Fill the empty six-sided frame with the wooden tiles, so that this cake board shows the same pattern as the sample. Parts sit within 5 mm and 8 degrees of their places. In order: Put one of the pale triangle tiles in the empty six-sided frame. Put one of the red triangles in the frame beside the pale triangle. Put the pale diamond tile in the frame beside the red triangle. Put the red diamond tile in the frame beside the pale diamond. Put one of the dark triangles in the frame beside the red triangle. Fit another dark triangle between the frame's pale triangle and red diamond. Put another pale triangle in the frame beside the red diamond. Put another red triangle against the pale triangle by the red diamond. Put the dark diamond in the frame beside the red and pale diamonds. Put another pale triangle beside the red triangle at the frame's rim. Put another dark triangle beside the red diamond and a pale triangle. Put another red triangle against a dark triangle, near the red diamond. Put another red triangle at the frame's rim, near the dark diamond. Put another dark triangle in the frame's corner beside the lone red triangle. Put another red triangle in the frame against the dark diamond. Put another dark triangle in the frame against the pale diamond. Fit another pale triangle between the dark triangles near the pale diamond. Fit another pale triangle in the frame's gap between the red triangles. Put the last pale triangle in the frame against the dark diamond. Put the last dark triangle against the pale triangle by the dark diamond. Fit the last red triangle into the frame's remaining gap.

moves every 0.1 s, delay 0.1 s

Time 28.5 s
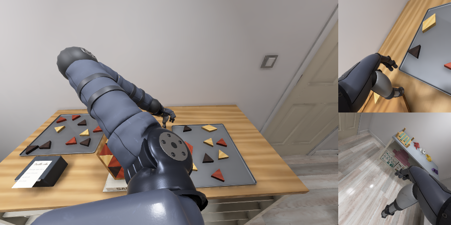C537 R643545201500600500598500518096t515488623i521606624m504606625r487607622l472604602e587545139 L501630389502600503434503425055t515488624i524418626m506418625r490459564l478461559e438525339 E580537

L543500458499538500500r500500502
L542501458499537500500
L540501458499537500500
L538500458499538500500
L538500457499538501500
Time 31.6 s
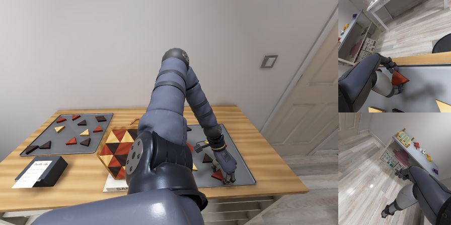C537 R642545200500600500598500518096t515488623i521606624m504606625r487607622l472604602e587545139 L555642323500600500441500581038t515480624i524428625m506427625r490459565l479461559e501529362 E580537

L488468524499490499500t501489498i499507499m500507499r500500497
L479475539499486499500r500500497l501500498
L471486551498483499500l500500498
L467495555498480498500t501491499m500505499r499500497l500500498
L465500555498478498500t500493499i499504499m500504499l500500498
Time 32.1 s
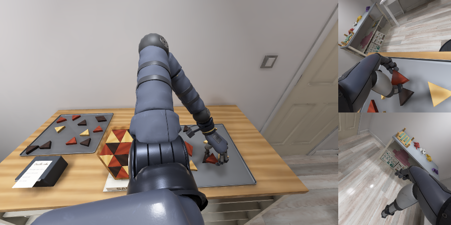C537 R643545201500600500598500518096t515488623i521606624m504606625r487607622l472604602e587545140 L547631338503600498426503568036t515479624i524429625m506428625r491459561l479460555e483521359 E580537

L462501554498477498500t500495499i499503499m500503499r500499497l500500498
L459500552499476497500t500496499m501502499r500499499l500499499
L456500548499475497500t500497500i499502500m501501500r500499500
L454501546499475497500t500495500m501502500r500500502l500500501
L453501544500475497500t501490498i499504499m500504499r500500501
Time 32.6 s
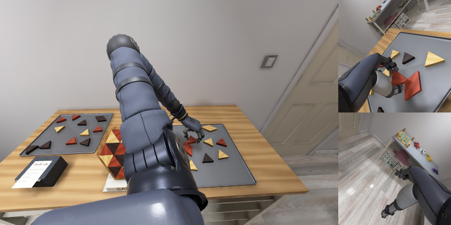C537 R643545201500600500598500518096t515488623i521606624m504606625r487607622l472604602e587545140 L524630368511599497404511525037t515481624i524429625m506428625r490459558l478459553e458521352 E580537

L452501542500475497500t501491498r500499499l500500499
L449500540500475497500t500494499i499504499m500503499
L448500537501476497500t500496500i499503500r500499499l501500499
L446500535501478497500t500493499i499504500m501504499
L446500532501480497500t500491499
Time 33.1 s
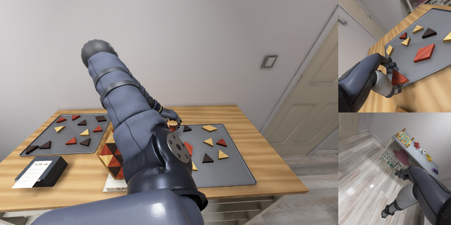C537 R643545201500600500598500518096t515488623i521606624m504606625r487607622l472604602e587545139 L497630390518598503404518480037t515480624i524429625m506428625r490458558l479459553e445525345 E580537

L449502528501482498500t500493499m500503499l500499499
L454503523501485499500t500495499i499503499m500502499l500499500
L462506517501489499500t500496499i499502499r500501501l500500501
L471508513501492499500t500497500m501501500r500501502l500501502
L482510508501495499500r500501503l500501502
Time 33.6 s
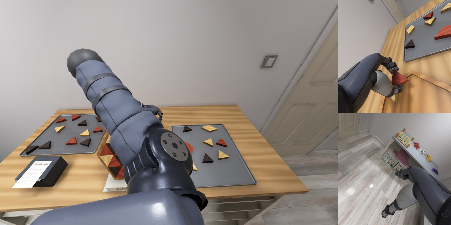C537 R643545201500600500598500518096t515488623i521606624m504606625r487607622l472604602e587545139 L473632403520598510413522455037t515480624i524429625m506428625r490458559l479459553e438530342 E580537

L490510504500497500500t501492499i499504500m501503500r500500501
Lt501490498i499505499m500505498r499499499l500499499
L499501500500499501500m500505499r499499497
Lt501494499i499504499m500504499
Lt500495500i499503500m501503500r500500499
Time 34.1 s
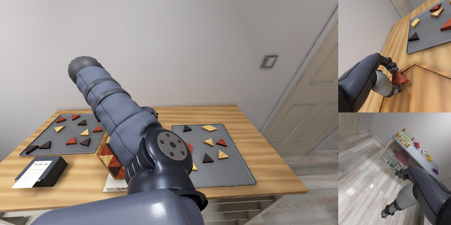C537 R642545200500600500598500518096t515488623i521606624m504606625r487607622l472604602e587545139 L469636405520597511415522451036t515480624i524429625m506428625r490458559l478459553e438533342 E580537

L500501500r500501501l501501501
L500507500m500502499r500501502
L499513500501499500500t500496499i499502499m500502499l501501502
L499513500r500500502
L500509500i500502500r500500502l500500502
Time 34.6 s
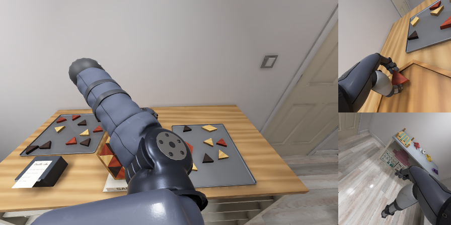C537 R642545200500600500598500518096t515488623i521606624m504606625r487607622l472604602e587545139 L469639405519597512416523451037t515481625i524429625m506428625r490459560l479460555e437536342 E580537

L500506500t500497500m501501500r500500502
Lt501493499i499504500m501503499
L500501501r500500499l501500499
L501501501t501495499i499502499
L501501501m500502499r500500499
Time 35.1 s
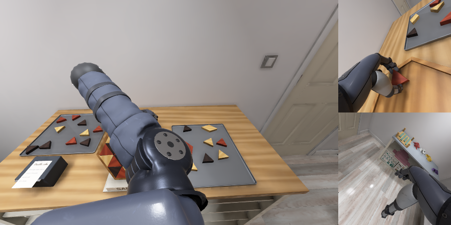C537 R642545201500600500598500518096t515488623i521606624m504606625r487607622l472604602e587545139 L469641405519597512416523451037t515480624i524429626m506428625r490459561l479460556e437538343 E580537

L501500501t500496499m500501500r500500501
L501500501t500494499l500500501
Lt500491499i499504500m500504500r500500499
Lt500488498i499506499m500505499r500499497l500499498
Lt500488498m500506499
